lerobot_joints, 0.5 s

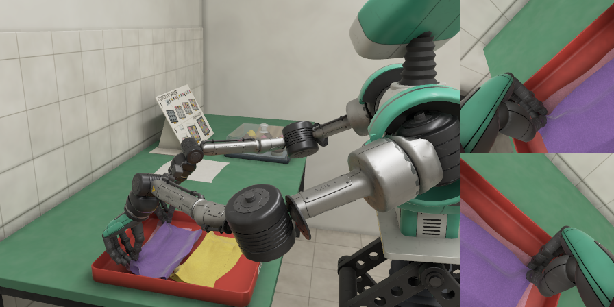R joints 62 19 -59 65 40 -65 32, 638 -88 43, -12 2 -99, 98 13 -12, 0, tips 16 31 123, 21 44 124, 5 43 124, -13 47 122, -28 49 109. L joints 69 26 -72 66 50 -59 37, 637 113 42, -13 -2 -99, -99 11 12, 0, tips 15 -35 123, 21 -47 125, 4 -44 124, -13 -47 121, -28 -49 109. Torso joints 280. Base. Camera 190 903 585, 24 -92 -30, -97 -25 2
{"right_j1.pos": 61.6, "right_j2.pos": 19.3, "right_j3.pos": -58.7, "right_j4.pos": 64.8, "right_j5.pos": 39.8, "right_j6.pos": -64.5, "right_j7.pos": 32.3, "right_grip.pos": 0, "right_thumb_x.pos": 16.0, "right_thumb_y.pos": 31.5, "right_thumb_z.pos": 123.1, "right_index_x.pos": 20.6, "right_index_y.pos": 44.3, "right_index_z.pos": 123.5, "right_middle_x.pos": 5.1, "right_middle_y.pos": 43.2, "right_middle_z.pos": 123.8, "right_ring_x.pos": -12.7, "right_ring_y.pos": 47.2, "right_ring_z.pos": 121.8, "right_little_x.pos": -27.9, "right_little_y.pos": 48.6, "right_little_z.pos": 109.4, "left_j1.pos": 68.8, "left_j2.pos": 25.7, "left_j3.pos": -72.5, "left_j4.pos": 66.3, "left_j5.pos": 50.4, "left_j6.pos": -59.4, "left_j7.pos": 37.1, "left_grip.pos": 0, "left_thumb_x.pos": 14.7, "left_thumb_y.pos": -34.9, "left_thumb_z.pos": 122.7, "left_index_x.pos": 21.5, "left_index_y.pos": -46.8, "left_index_z.pos": 124.5, "left_middle_x.pos": 4.1, "left_middle_y.pos": -44.4, "left_middle_z.pos": 123.8, "left_ring_x.pos": -12.6, "left_ring_y.pos": -46.9, "left_ring_z.pos": 121.5, "left_little_x.pos": -28.0, "left_little_y.pos": -48.7, "left_little_z.pos": 109.4, "t1.pos": 279.6, "forward.pos": 0.0, "left.pos": 0.0, "turn_left.pos": 0.0}

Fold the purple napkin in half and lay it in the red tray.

{"right_j1.pos": 59.9, "right_j2.pos": 20.5, "right_j3.pos": -59.3, "right_j4.pos": 67.3, "right_j5.pos": 35.1, "right_j6.pos": -60.6, "right_j7.pos": 35.3, "right_grip.pos": 0, "right_thumb_x.pos": 19.8, "right_thumb_y.pos": 64.3, "right_thumb_z.pos": 107.9, "right_index_x.pos": 17.7, "right_index_y.pos": 26.1, "right_index_z.pos": 113.2, "right_middle_x.pos": 5.0, "right_middle_y.pos": 35.9, "right_middle_z.pos": 119.4, "right_ring_x.pos": -12.7, "right_ring_y.pos": 47.9, "right_ring_z.pos": 121.8, "right_little_x.pos": -27.8, "right_little_y.pos": 48.6, "right_little_z.pos": 109.4, "left_j1.pos": 67.4, "left_j2.pos": 27.0, "left_j3.pos": -73.1, "left_j4.pos": 68.8, "left_j5.pos": 45.0, "left_j6.pos": -55.5, "left_j7.pos": 40.7, "left_grip.pos": 0, "left_thumb_x.pos": 19.9, "left_thumb_y.pos": -67.2, "left_thumb_z.pos": 106.7, "left_index_x.pos": 17.8, "left_index_y.pos": -26.2, "left_index_z.pos": 113.9, "left_middle_x.pos": 5.2, "left_middle_y.pos": -36.5, "left_middle_z.pos": 119.0, "left_ring_x.pos": -12.6, "left_ring_y.pos": -47.6, "left_ring_z.pos": 121.2, "left_little_x.pos": -27.9, "left_little_y.pos": -48.7, "left_little_z.pos": 109.4, "t1.pos": 279.8, "forward.pos": 0.0, "left.pos": 0.1, "turn_left.pos": 0.0}
